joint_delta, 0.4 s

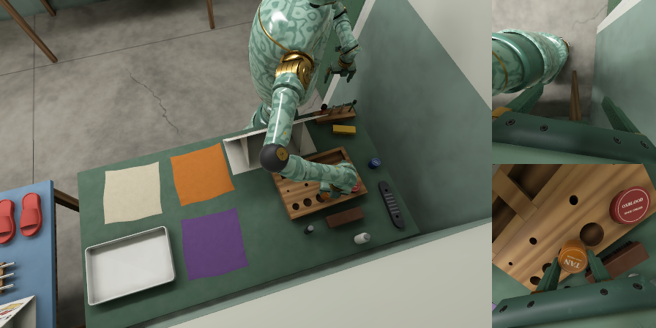R joints 36 92 -58 111 -120 75 -98, 325 -484 893, -1 1 -100, 99 15 -1, 49. L joints 26 40 -61 135 86 -132 53, 255 153 847, 0 0 -100, 93 36 0, 110. Torso joints 360. Base. Camera 106 -910 2000, -12 37 -92, 95 31 0

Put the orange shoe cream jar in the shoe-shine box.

R532409529475418601485492 B500500500
